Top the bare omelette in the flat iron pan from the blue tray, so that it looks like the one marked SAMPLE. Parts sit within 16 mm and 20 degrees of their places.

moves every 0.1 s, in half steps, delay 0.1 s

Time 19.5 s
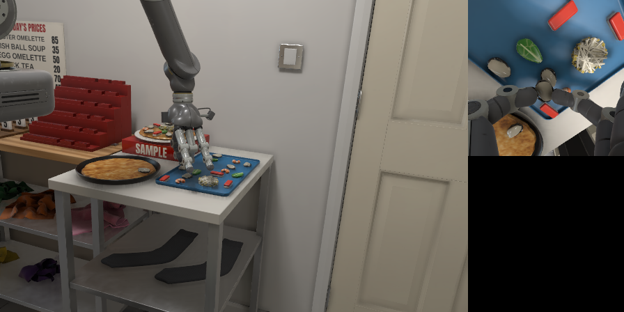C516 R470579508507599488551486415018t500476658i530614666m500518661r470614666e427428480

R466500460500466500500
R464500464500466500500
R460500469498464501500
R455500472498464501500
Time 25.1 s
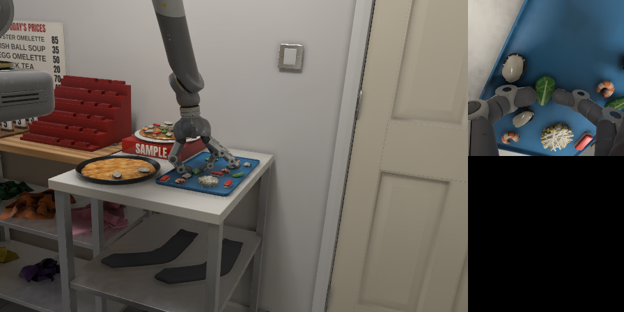C516 R479589520514599502597486519020t500475658i530625657m500518661r470624657e444435475

Ri500494505r500494505
Ri500492506r500492506
Rt500502499i500495504r500495504
Ri500495503r500495503
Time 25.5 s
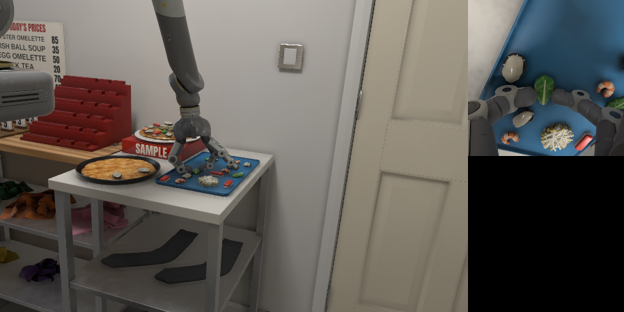C516 R479589520514599502597486519019t500475658i530617663m500517660r470617663e444435475

R497496499i500497502r500497502
R497490499500502500500
R493484500500508500500
R487478499500518500500
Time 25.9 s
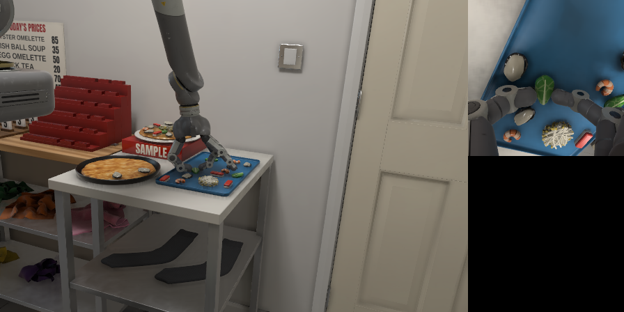C516 R479588520514599502597486517019t500475658i530613666m500518661r470613666e444435474

R477476498500526500500
R470476498500532500500
R462478497500536500500
R457482497500536500500
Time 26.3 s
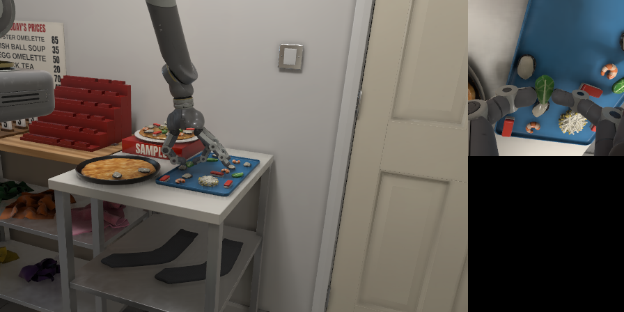C516 R473583519514599500599486496019t500476658i530613666m500518661r470613666e438430475

R456486495498536501500
R456490495498536501500
R456492495500536500500
R457494497500534500500
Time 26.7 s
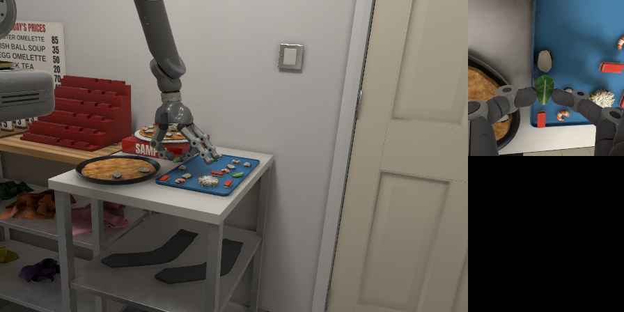C516 R463580518513599496594486468019t500476658i530613666m500518661r470613666e429426478

R456498498500534500500
R456500495498536501500e472496512
R456500495498536501500e473496510
R456498495500534500500e471496510
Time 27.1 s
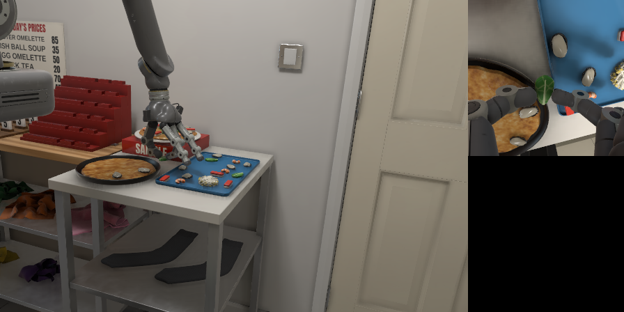C516 R453579517511599492582487444019t500476658i530613666m500518661r470613666e421425481

R456500495500534500500
R455500497500534500500
R456502498500534500500
R456504495498536501500
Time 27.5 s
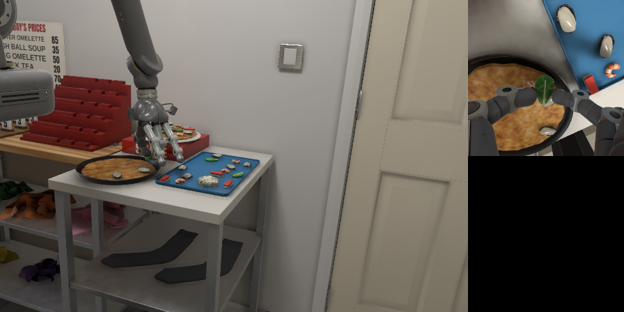C516 R443579516509599490564487424019t500476658i530613666m500518661r470613666e414424483

R456508495498536501500
R459510496500534500500
R462514497500534500500
R465516497500534500500
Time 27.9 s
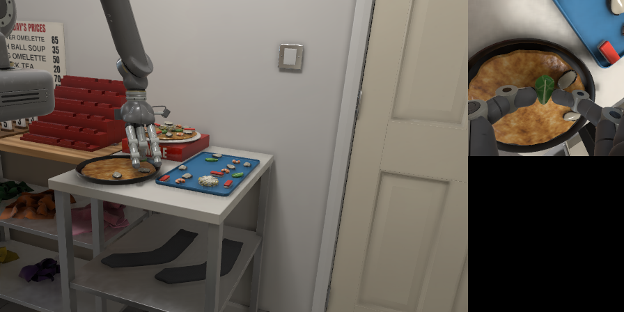C516 R434581515506599487540486410019t500476658i530613666m500518661r470613666e407424486

R474520498500528500500
R484522498500522500500
R494516499500512500500
R498510501
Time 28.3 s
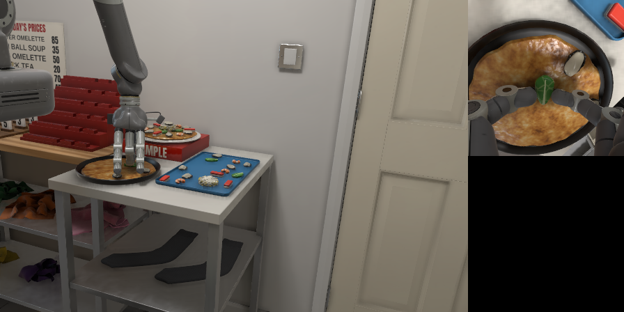C516 R429585515503599486521486403019t500476658i530613666m500518661r470613666e404427489

R500506500
hold
hold
Rt500501500m500496498
Rm500497498
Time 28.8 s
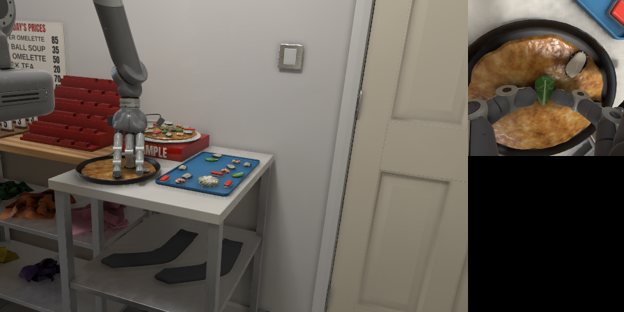C516 R429587515503599486521486403019t500476658i530613666m500518661r470613666e404428490

R498502501t500501500m500499500
Rt500499500m500501500
Rt500498500m500503500
R500496500t500496500m500504500
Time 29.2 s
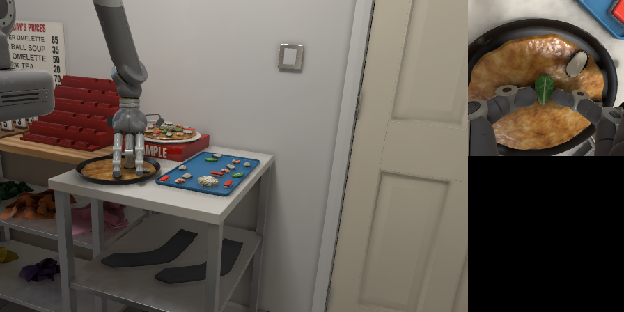C516 R428587515503599486521486403019t500475658i530613666m500518661r470613666e404428490

R500490500t500494500i500501499m500507500r500501499
R503484501t500492500i500506496m500511500r500506496
R514478503500492500500t500495500i500509494r500509494e513484487
R529476505500482500500i500509493r500509493e522484483
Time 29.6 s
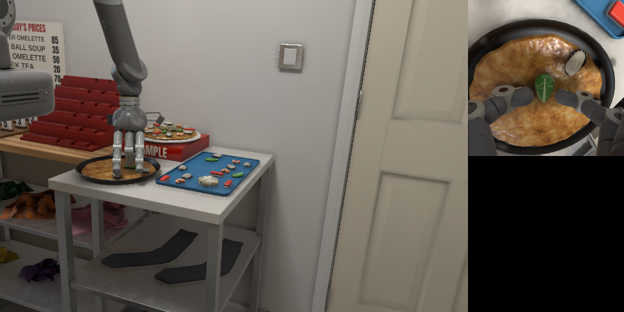C516 R428585515503599487521486403028t500471658i530613665m500522661r470613666e404427489

R554478505500474500500
R573484509500466500500i500503497r500503497
R591490511500464500500i500505496r500505496
R601494512500464500500
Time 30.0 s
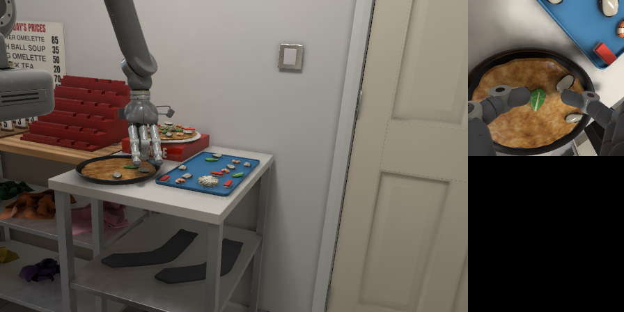C516 R437580516505599487536486408040t500467658i530620661m500530661r470620661e410425485

R606496511500464500500
R607498513500464500500i500501499r500501499
R607502513500464500500
R607504513500464500500
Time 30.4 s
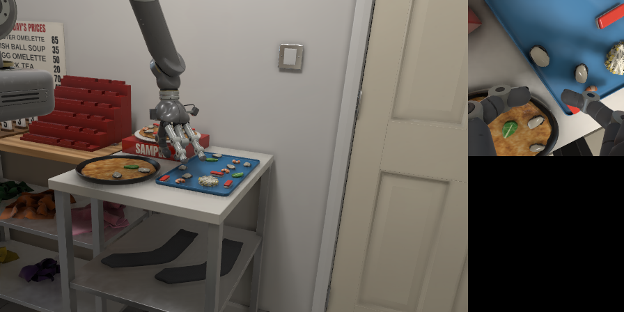C516 R460579519508599489561486422040t500467658i530625657m500530661r470625657e424428483

R605506514502464499500
R604510513502464499500e569536481
R596516511502464499500e566540480
R583518510502466499500e554540484
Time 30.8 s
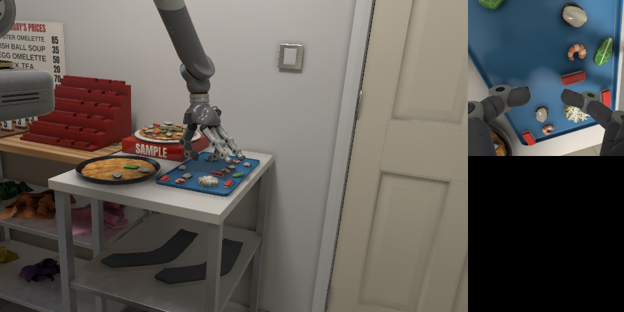C516 R486581523511599492583486445040t500467658i530625657m500530661r470625657e439436480

R558516507502472499500
R535510506502480499500
R517504503502490499500
hold
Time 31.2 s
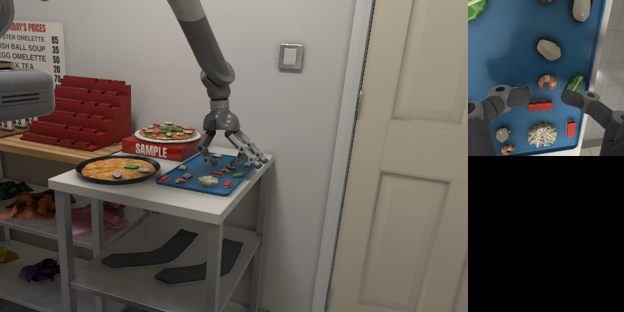C516 R500584524512599495592487463040t500467658i530625657m500530661r470625657e448443477

hold
R499500498500500500500
hold
hold
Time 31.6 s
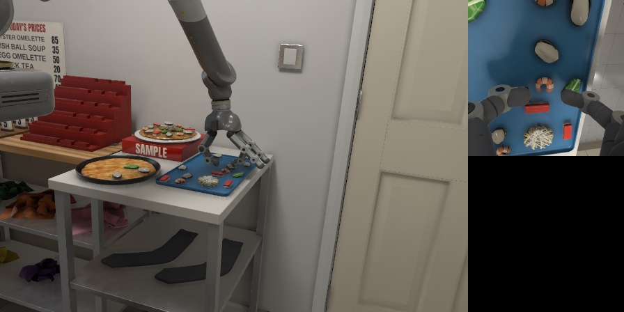C516 R501584524513599495593486466040t500467658i530625657m500530661r470625657e449443476

R498514501500502500500t500505500m500495500
R498528501500504500500t500506500
R501524502m500494500
R503512501t500504500m500494500
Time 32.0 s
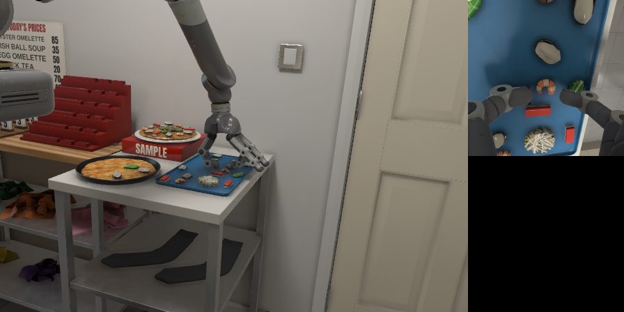C516 R501588524512599495592487464034t500470658i530625657m500527661r470625657e449446477

R499504498m500494500
Rt500502500m500494500
Rt500503499m500494499
R500500500t500504499m500494499
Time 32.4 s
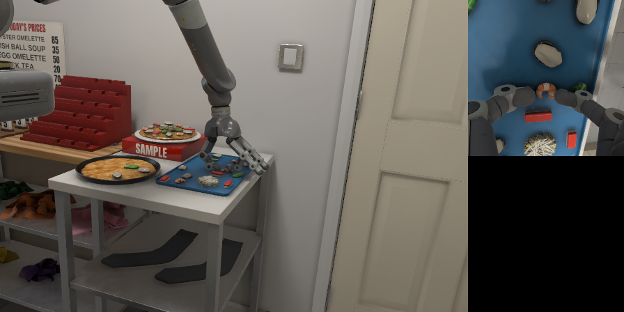C516 R501589524512599495592487464025t500473658i530625657m500522661r470625657e449447478

Rt500504500m500494500
Rt500500499i500498502m500497498r500498502
Rt500500499i500496504r500496504
Ri500495504r500495504
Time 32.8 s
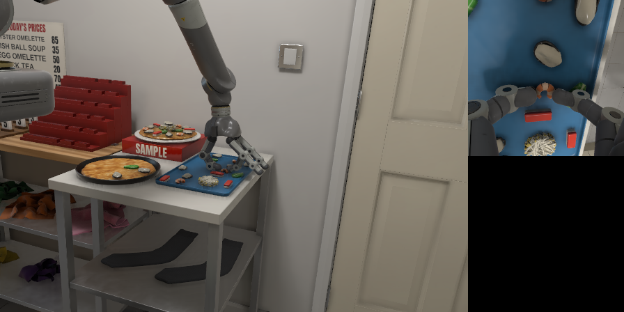C516 R501589525513599495592487464020t500475658i530624658m500518661r470624658e449447478

Ri500496504
Ri500497503m500498499r500497503
Ri500495504r500495504
R498496501i500497502r500494504
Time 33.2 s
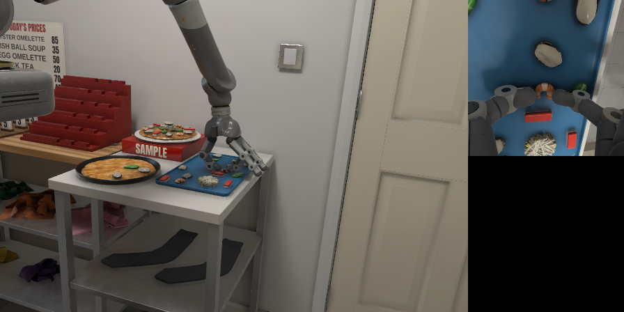C516 R501589524512599495592487464020t500474657i530620661m500518660r470619662e449447478

R498490501i500499500r500497502
R498484501t500502500m500497499r500498502
R497478499r500499501
R487476502
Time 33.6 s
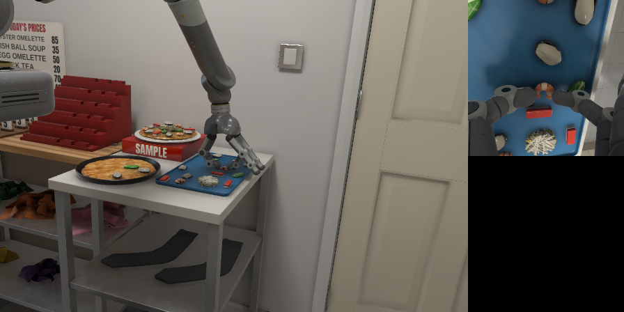C516 R501587525512599495592487464020t500474658i530612667m500518660r470615665e449445478

R472476504r500501499
R444480506500498500500r500501499
R425480509r500499500
R408484510498498501500
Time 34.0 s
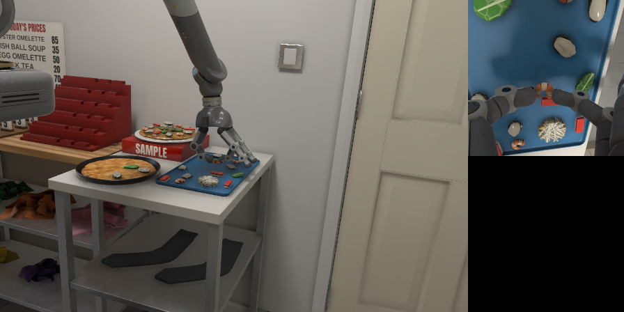C516 R492582526513599496593487465020t500475658i530612667m500518660r470614665e444439478

R398490512498496501500e449466514
R392494511e445470515
R392496511500498500500e440474518
R391500512e438480519
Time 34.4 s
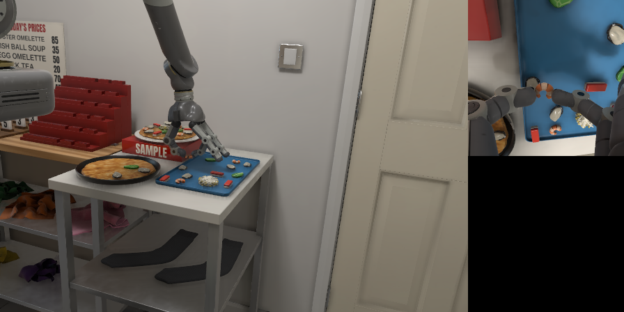C516 R472580528513599496593487467020t500475658i530612667m500518660r470612666e432432481

R393502513500498500500e438484519
R395506512e438490519
R395508512498498501500e438494519
R404512511498496501500e444500520
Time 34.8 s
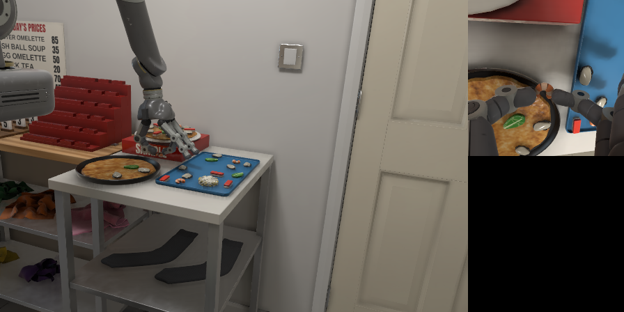C516 R445580531513599496594486468020t500475658i530612667m500518660r470612666e418428485

R417518509e453504519
R440522506e468510517
R462522504
R482516502500498500500
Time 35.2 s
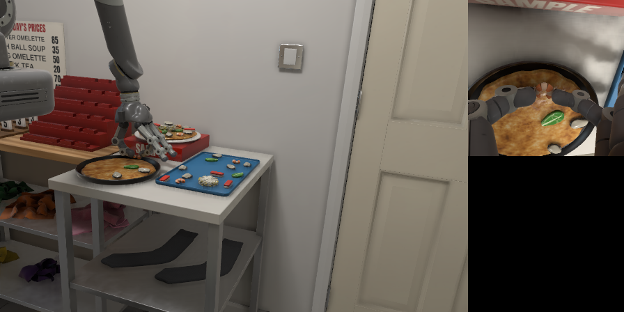C516 R429584533513599496594486469020t500475658i530612667m500518660r470612666e407429490

R496510501
hold
hold
hold
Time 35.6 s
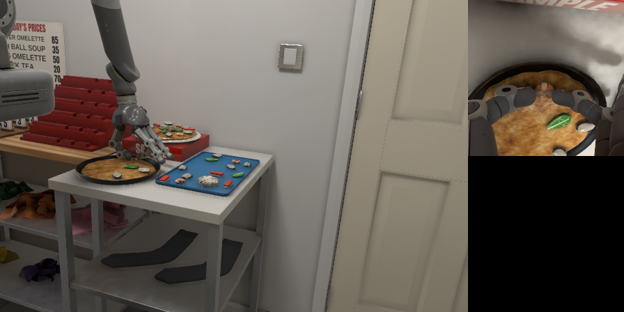C516 R428586533513599496594486470020t500475658i530612667m500518660r470612666e405431491

R498502501i500505496m500498499
Rt500501500i500502499m500499500
R498500501t500499500i500501500m500501500
R500496500t500497500m500502500
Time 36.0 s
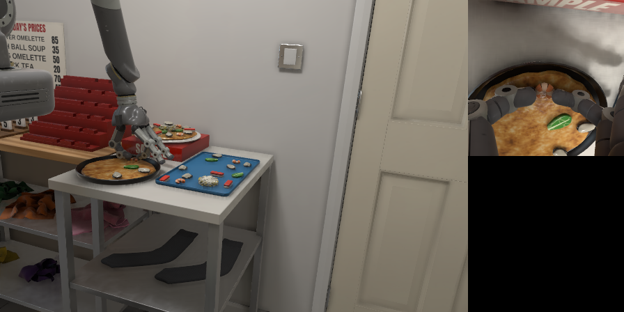C516 R427586533513599496594486470020t500475658i530613667m500518660r470612666e405431491

R500490500t500496500m500504500
R502484499t500492500i500504497m500510500r500504497
R512478499500494500500t500495500i500508494m500510500r500508494
R527476501500486500500i500510492r500509493
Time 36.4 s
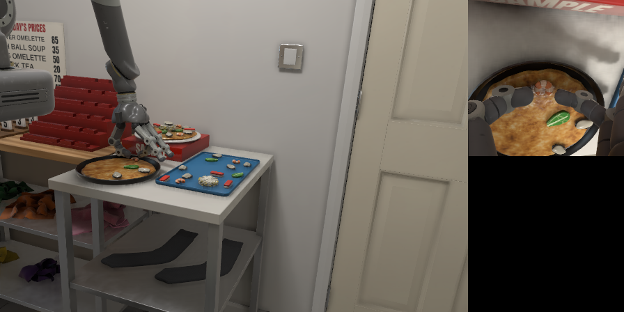C516 R428584533513599496595486471031t500470658i530613667m500524660r470614665e405429490

R550480503500478500500i500509493r500508494
R570486501500474500500i500505495r500506496
R586490503500472500500i500504496
R597494505500472500500i500504496
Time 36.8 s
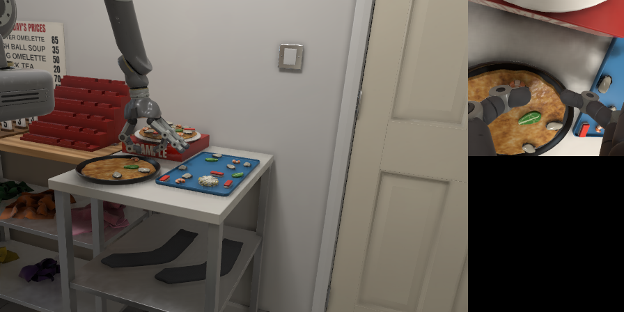C516 R440580534514599498598486488038t500468658i530620661m500529660r470624658e412427487

R600496506500472500500i500505496
R601498505500472500500
R599500504500472500500i500505496e578522473
R599500504501474502500i500502498r500500499
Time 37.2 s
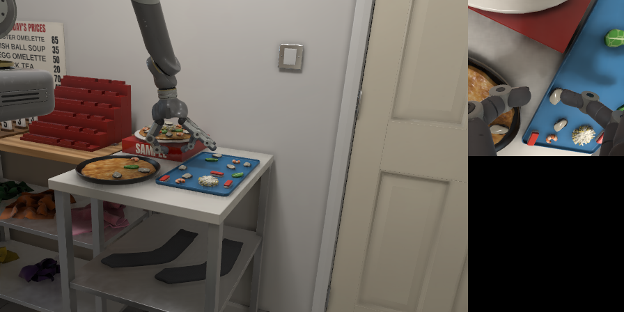C516 R460579535514599501599486507038t500468658i530623659m500529660r470624657e428430482

R600502503501474502500
R599504504502472499500i500501499r500501499
R599508504502472499500
R597510505502472499500
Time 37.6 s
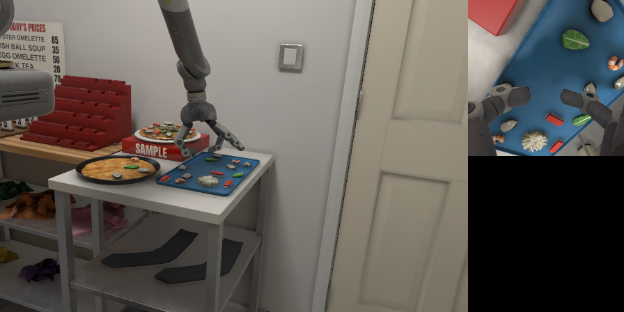C516 R484580536513599504594486531038t500468658i530623659m500529660r470625656e444436475

R589514504502472499500
R576518502500472500500
R554516502500478500500
R535510503502484499500
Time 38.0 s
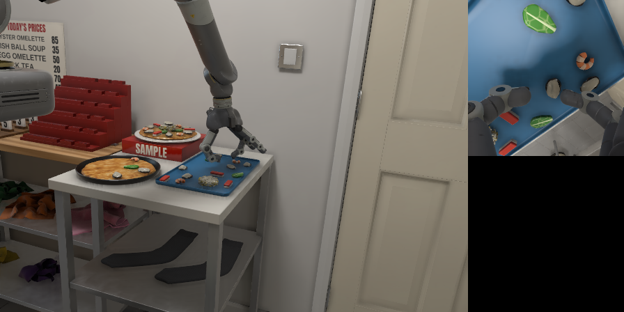C516 R503583537511599506586487550038t500468658i530623658m500529660r470625657e457447470

R516504502
R503500501502498499500
hold
hold
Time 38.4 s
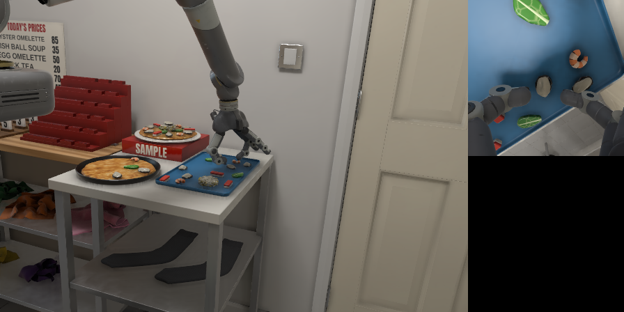C516 R506584537511599508583486554038t500468658i530623658m500529660r470625657e460450469

R500514500500504500500t500505500m500496500
R500528500500506500500t500506500m500495500
R498526501m500495500
R500512500500502500500t500504500m500495500
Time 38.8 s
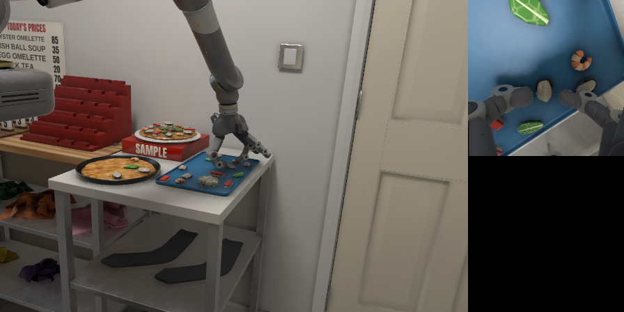C516 R506588537511599508584486552031t500472658i530623658m500526660r470625657e460452470

R502502499m500495500
Rt500502500m500495500
R500502500t500503500m500495500
Rt500504500m500495500
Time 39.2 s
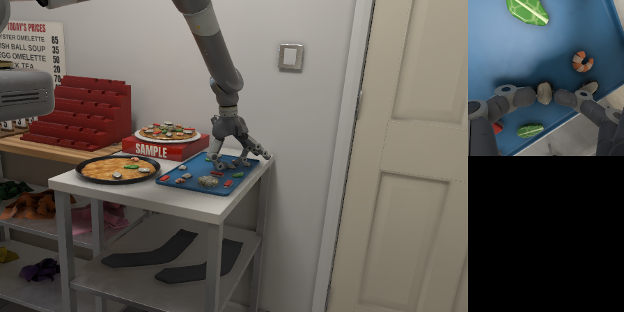C516 R506589537511599508584486552023t500474658i530623658m500521660r470625657e460453470

Rt500504500m500495500
Rt500500499m500499499
Rt500500498i500499500m500498498r500497503
Ri500498502r500493506
Rt500502499i500497502m500497499
